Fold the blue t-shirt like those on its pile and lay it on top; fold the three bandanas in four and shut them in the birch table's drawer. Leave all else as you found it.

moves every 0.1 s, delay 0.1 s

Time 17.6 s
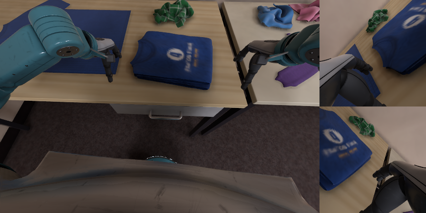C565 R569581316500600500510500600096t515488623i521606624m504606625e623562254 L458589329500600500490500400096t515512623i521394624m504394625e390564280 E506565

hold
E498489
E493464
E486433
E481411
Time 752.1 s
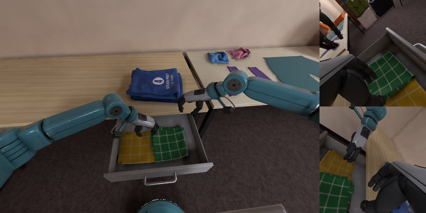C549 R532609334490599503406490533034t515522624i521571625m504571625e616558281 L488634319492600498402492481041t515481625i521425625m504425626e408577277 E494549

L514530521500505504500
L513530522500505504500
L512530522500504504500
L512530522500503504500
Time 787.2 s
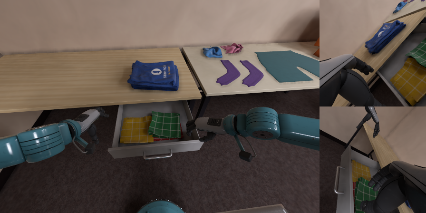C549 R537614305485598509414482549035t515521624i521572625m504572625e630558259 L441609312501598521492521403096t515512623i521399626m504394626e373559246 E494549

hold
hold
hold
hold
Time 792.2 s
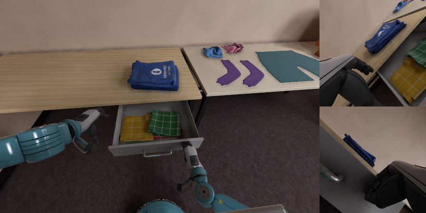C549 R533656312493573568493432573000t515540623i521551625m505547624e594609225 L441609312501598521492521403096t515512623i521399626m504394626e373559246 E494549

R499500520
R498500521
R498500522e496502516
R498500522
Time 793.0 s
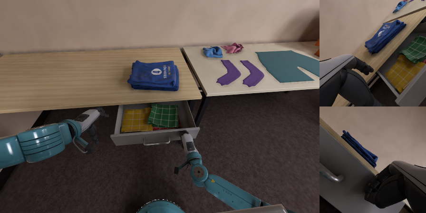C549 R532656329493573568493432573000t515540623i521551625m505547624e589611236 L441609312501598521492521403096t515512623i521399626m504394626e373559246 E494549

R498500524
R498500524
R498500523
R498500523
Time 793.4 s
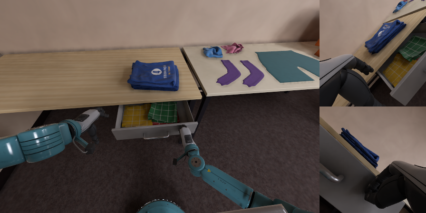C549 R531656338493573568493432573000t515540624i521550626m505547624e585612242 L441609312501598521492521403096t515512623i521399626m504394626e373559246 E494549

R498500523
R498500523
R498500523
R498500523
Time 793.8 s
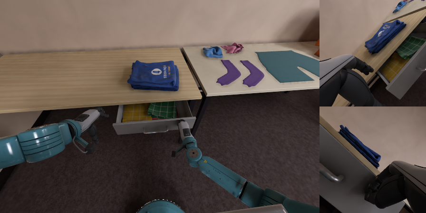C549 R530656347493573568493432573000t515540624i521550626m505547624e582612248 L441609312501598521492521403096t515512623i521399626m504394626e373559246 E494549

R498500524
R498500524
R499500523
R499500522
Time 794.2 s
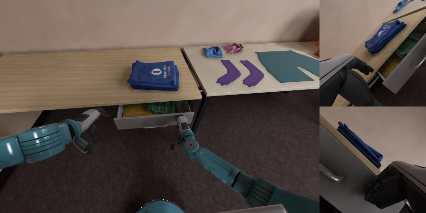C549 R529656357493573568493432573000t515540624i521550626m505547624e578611255 L441609312501598521492521403096t515512623i521399626m504394626e373559246 E494549

R499500521
R498500521
R499500519i500498499
R499500517
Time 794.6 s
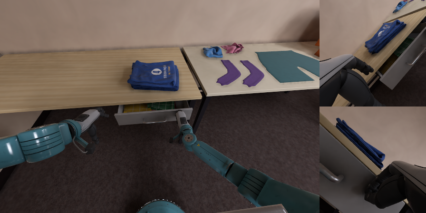C549 R528656364493573568493432573000t515540624i521550626m505547624e574609261 L441609312501598521492521403096t515512623i521399626m504394626e373559246 E494549

R499500515
R499500514
R500500512
R500500511
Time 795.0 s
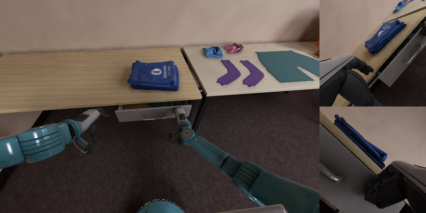C549 R528656370493573568493432573000t515540624i521550625m505547624e571608266 L441609312501598521492521403096t515512623i521399626m504394626e373559246 E494549

R500500509
R500500508
hold
R500500503
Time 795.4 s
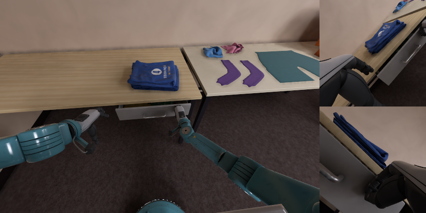C549 R527656373493573568493432573000t515540624i521550625m505547624e569607268 L441609312501598521492521403096t515512623i521399626m504394626e373559246 E494549

hold
hold
R500500504
R500500506
R500500508
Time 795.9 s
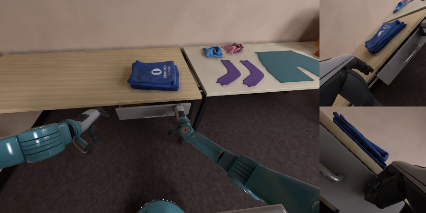C549 R527656374493573568493432573000t515540624i521550625m505547624e568606269 L441609312501598521492521403096t515512623i521399626m504394626e373559246 E494549

R500500508
R500500508
R500500508
R500500509
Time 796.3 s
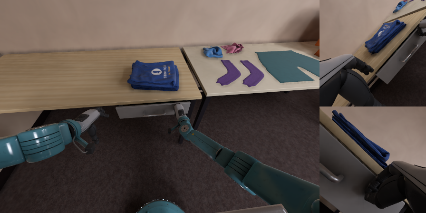C549 R527656376493573568493432573000t515540624i521550625m505547624e566605272 L441609312501598521492521403096t515512623i521399626m504394626e373559246 E494549

R500500508
R500500507
R500500506
R500500505
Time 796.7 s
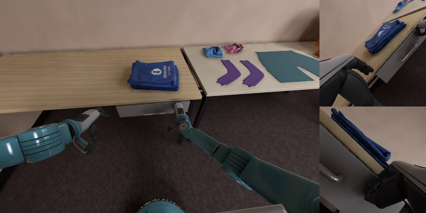C549 R527656379493573568493432573000t515540624i521550625m505547624e564603274 L441609312501598521492521403096t515512623i521399626m504394626e373559246 E494549

R500500505
R500500505
R500500504
R500500503
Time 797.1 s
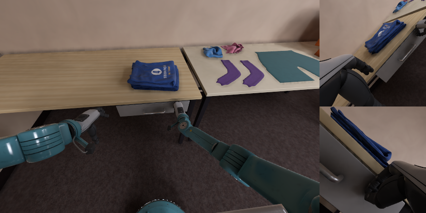C549 R526656381493573568493432573000t515540624i521550625m505547624e563602276 L441609312501598521492521403096t515512623i521399626m504394626e373559246 E494549

R500500503
hold
R501500502
hold
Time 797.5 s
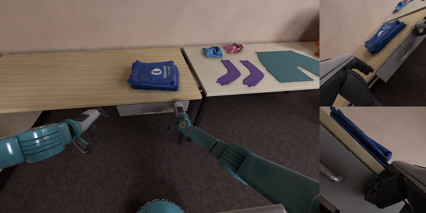C549 R526656381493573568493432573000t515540624i521550625m505547624e563602276 L441609312501598521492521403096t515512623i521399626m504394626e373559246 E494549

hold
R500500503
R500500504
R500500504
R500500504
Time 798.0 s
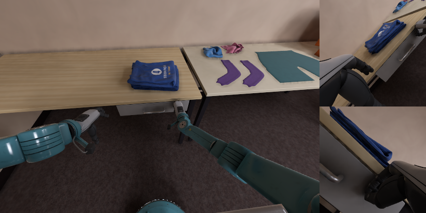C549 R526656382493573568493431573000t515540624i521550625m505546623e562601277 L441609312501598521492521403096t515512623i521399626m504394626e373559246 E494549

hold
hold
R501501496
R502501488t500504499m499504502
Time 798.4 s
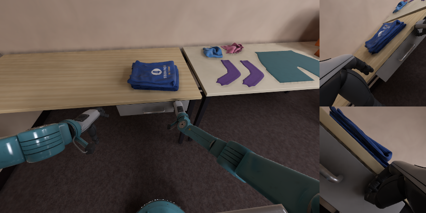C549 R526656381493573568493431572000t515540623i521550625m505548624e562601277 L441609312501598521492521403096t515512623i521399626m504394626e373559246 E494549

R503500477i500497499
R504497469
R505493467499500500500t501500500i500500499m500503501e528514469
R506489469498500500500t500498501i500503500m500505501
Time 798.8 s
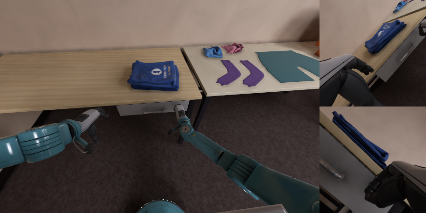C549 R528655370493573568493432573000t515541623i521551625m504550625e572608265 L441609312501598521492521403096t515512623i521399626m504394626e373559246 E494549

R506487470497500500500t500491500i500510500m500508500
R507485471497500499500t500496500i500505500m500505500
R507484471497500499500t501493500i500508500m500508500
R507484471497500500500t501498500i500503500m500504500
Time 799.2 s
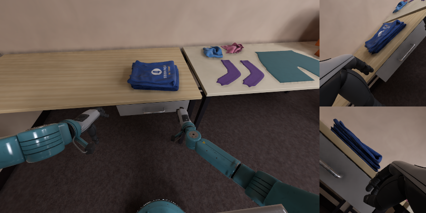C549 R531649357494576564493436576008t515535624i521558625m504557625e582610255 L441609312501598521492521403096t515512623i521399626m504394626e373559246 E494549

R507484472496500500500t500493500i500508500m500509500
R508482474496500499500t500498500i500503500m500503500e526493488
R508479476496500499500t500493500i500507500m500507500e526491492
R509477478495500500500t500497500i500503500m500503500e525489494
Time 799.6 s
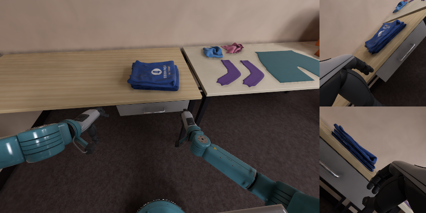C549 R534641346494580560492440580019t515530624i521564625m504564625e593607249 L441609312501598521492521403096t515512623i521399626m504394626e373559246 E494549

R509476479495500500500t500492500i500508500m500508500e523489495
R509475480495500499500t500497500i500502500m500502500
R510475480495500499500t500493500i500507500m500507500
R510475480495500500500t500497500i500502500m500502500
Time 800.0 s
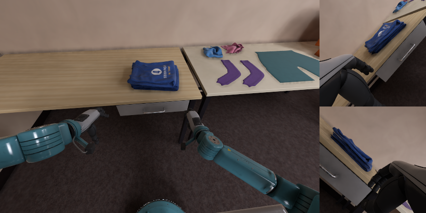C549 R539629336495585553492447584034t515523624i521571625m504572625e602602247 L441609312501598521492521403096t515512623i521399626m504394626e373559246 E494549

R509475480495500500500t500492500i500508500m500508500
R509475480495500499500t500497500i500502500m500502500
R508480483496500499500t500493500i500507500m500507500
R506486488497500500500t500489500i500510500m500510500
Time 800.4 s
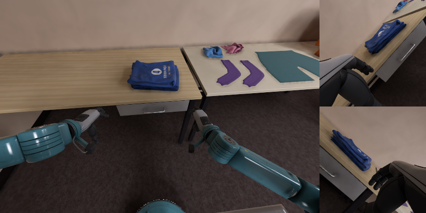C549 R542621328495588548491452587043t515518624i521576625m504576625e609597246 L441609312501598521492521403096t515512623i521399626m504394626e373559246 E494549

R503493494t500484500i500515500m500515500
Rt500482500i500517500m500517500
Rt500483500i500518500m500518500
R500500501t501485499m500516500
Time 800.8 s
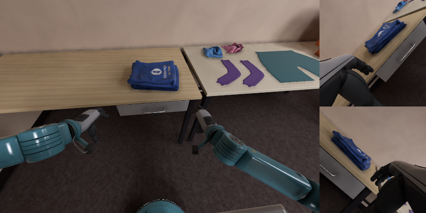C549 R543619327495588547491453588084t515498624i522597626m504596626e611596245 L441609312501598521492521403096t515512623i521399626m504394626e373559246 E494549

hold
Rt500495499i500504499
hold
hold
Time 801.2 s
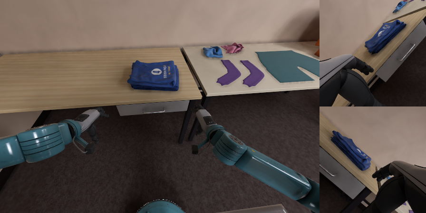C549 R543619327495588547491453588096t515488623i522604625m504606626e610596246 L441609312501598521492521403096t515512623i521399626m504394626e373559246 E494549

hold
hold
hold
hold
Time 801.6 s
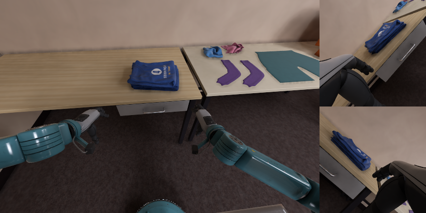C549 R543619327495588547491453588096t515488623i522605625m504606625e610596246 L441609312501598521492521403096t515512623i521399626m504394626e373559246 E494549

hold
hold
hold
hold
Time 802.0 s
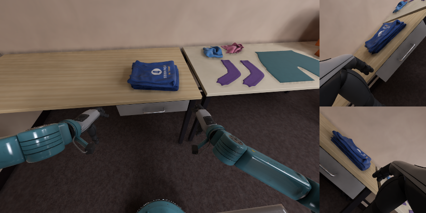C549 R543619327495588547491453588096t515488623i522605625m504606625e610596246 L441609312501598521492521403096t515512623i521399626m504394626e373559246 E494549

done
